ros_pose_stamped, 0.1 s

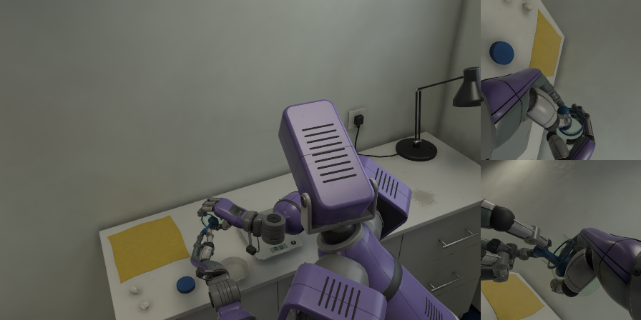R 516 -170 192, 79 -11 -60, 60 -2 80, 30, tips 15 22 123, 20 73 124, 4 62 124, -12 68 120. L 490 -106 199, 26 -89 37, -77 5 64, 7, tips 15 -30 124, 15 -61 125, 7 -44 71, -10 -40 63. Camera -30 694 1078, 36 -75 -56, -92 -39 -7
right_pose: {position: {x: 0.5165, y: -0.1702, z: 0.1919}, orientation: {x: 0.657, y: 0.608, z: 0.282, w: 0.347}}
right_gripper: {position: 0.0302}
right_thumb: {thumb_x: 0.0151, thumb_y: 0.0222, thumb_z: 0.1226}
right_index: {index_x: 0.0204, index_y: 0.0730, index_z: 0.1239}
right_middle: {middle_x: 0.0042, middle_y: 0.0616, middle_z: 0.1236}
right_ring: {ring_x: -0.0124, ring_y: 0.0681, ring_z: 0.1200}
left_pose: {position: {x: 0.4896, y: -0.1062, z: 0.1987}, orientation: {x: 0.540, y: -0.146, z: 0.430, w: 0.708}}
left_gripper: {position: 0.0075}
left_thumb: {thumb_x: 0.0152, thumb_y: -0.0302, thumb_z: 0.1244}
left_index: {index_x: 0.0154, index_y: -0.0613, index_z: 0.1253}
left_middle: {middle_x: 0.0065, middle_y: -0.0441, middle_z: 0.0714}
left_ring: {ring_x: -0.0099, ring_y: -0.0401, ring_z: 0.0632}

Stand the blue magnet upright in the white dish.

right_pose: {position: {x: 0.5161, y: -0.1702, z: 0.1922}, orientation: {x: 0.657, y: 0.608, z: 0.282, w: 0.346}}
right_gripper: {position: 0.0149}
right_thumb: {thumb_x: 0.0178, thumb_y: 0.0516, thumb_z: 0.1153}
right_index: {index_x: 0.0198, index_y: 0.0597, index_z: 0.1222}
right_middle: {middle_x: 0.0050, middle_y: 0.0529, middle_z: 0.1199}
right_ring: {ring_x: -0.0124, ring_y: 0.0631, ring_z: 0.1187}
left_pose: {position: {x: 0.4895, y: -0.1028, z: 0.2053}, orientation: {x: 0.553, y: -0.150, z: 0.430, w: 0.698}}
left_gripper: {position: 0.0000}
left_thumb: {thumb_x: 0.0172, thumb_y: -0.0519, thumb_z: 0.1174}
left_index: {index_x: 0.0184, index_y: -0.0423, index_z: 0.1183}
left_middle: {middle_x: 0.0065, middle_y: -0.0441, middle_z: 0.0691}
left_ring: {ring_x: -0.0099, ring_y: -0.0405, ring_z: 0.0611}
